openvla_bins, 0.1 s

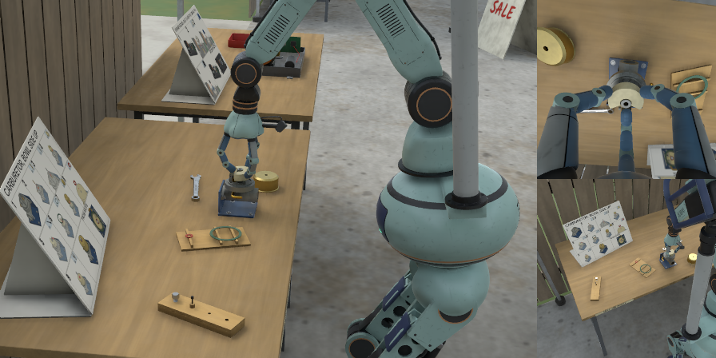R -66 -26 1983, -6 91 40, -49 32 -81, 39, tips 0 -31 146, 26 15 146, -19 11 144. Base. Camera 852, 4 -92 -38

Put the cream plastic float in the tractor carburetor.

127 127 128 128 136 131 46 128 128 128 128 128 128 128 128 128 128 128 128
